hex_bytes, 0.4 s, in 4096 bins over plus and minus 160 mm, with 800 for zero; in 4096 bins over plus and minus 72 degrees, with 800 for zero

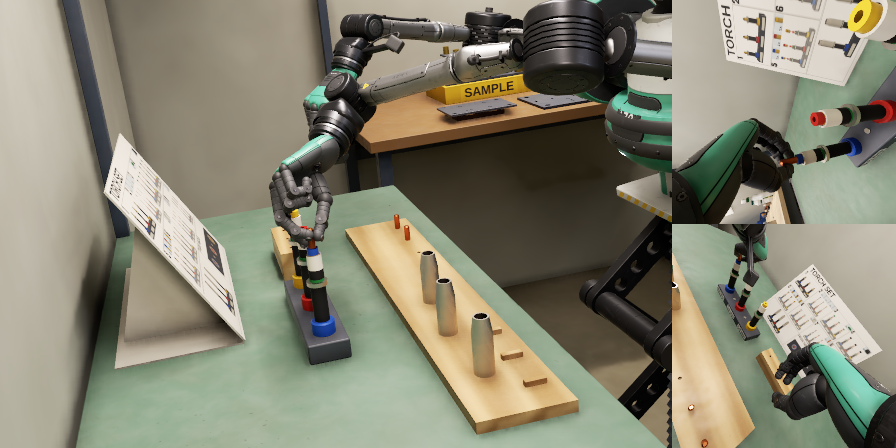R -38 336 1415, 0 100 0, -75 0 -66, 17, tips 15 31 124, 24 63 126, 6 63 125, -10 40 66, -21 39 59. L -80 358 1020, 15 70 -70, 98 -1 21, 1, tips 15 -38 123, 24 -56 125, 6 -51 124, -10 -40 64, -21 -39 58. Base. Camera 519, -4 32 95, 99 12 0

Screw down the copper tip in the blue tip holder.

800800800800800800D288008008008008008008008008008008008008008008007FA8038048AF8018A7FFF8097F08067F28227FE7FC7EA8048018017CA7FA7FD7E5800800800
